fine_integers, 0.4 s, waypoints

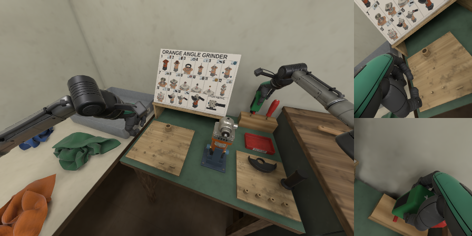R 721 -446 169, 2 4 -100, 94 -34 0, 36, tips 13 22 124, 21 72 125, 4 73 126, -13 66 121, -27 69 109. L 462 136 203, 1 0 -100, -96 27 0, 7, tips 18 -31 106, 18 -63 108, 6 -44 74, -10 -40 66, -21 -39 59. Base. Head 0 31. Camera 154 0 516, 77 0 -64, 0 -100 0
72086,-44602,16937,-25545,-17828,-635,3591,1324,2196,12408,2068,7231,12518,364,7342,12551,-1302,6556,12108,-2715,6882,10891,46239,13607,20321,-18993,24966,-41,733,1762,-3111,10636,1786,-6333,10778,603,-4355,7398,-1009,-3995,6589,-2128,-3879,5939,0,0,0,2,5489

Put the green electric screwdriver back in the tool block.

72089,-44580,16890,-25547,-17825,-610,2376,1372,2133,12409,2072,7240,12519,364,7353,12551,-1297,6564,12113,-2709,6870,10889,46202,13634,20334,-18993,24965,-49,784,1767,-3113,10636,1793,-6273,10767,599,-4370,7425,-1017,-3996,6605,-2092,-3911,5861,-6,1,1,10,5491
